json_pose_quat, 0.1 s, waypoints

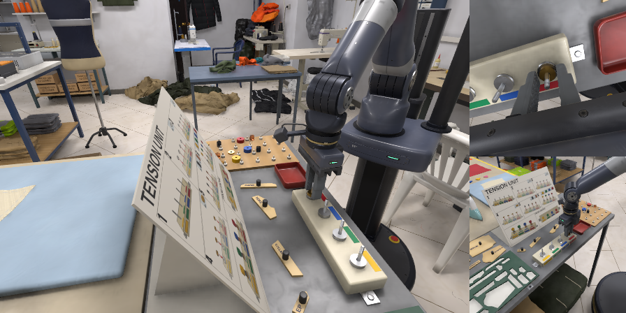R 546 -2 51, -1 0 -100, -62 -78 0, 25. Base. Camera 1023 185 419, -64 -58 -50, -66 75 -2
{"arm": {"position": [0.546, -0.002, 0.051], "rotation": [0.001, 0.944, -0.329, -0.002], "gripper": 0.025}, "base": [0.000, 0.000, 0.000]}

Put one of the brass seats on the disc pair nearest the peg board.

{"arm": {"position": [0.547, -0.003, 0.052], "rotation": [0.002, 0.943, -0.331, -0.002], "gripper": 0.031}}
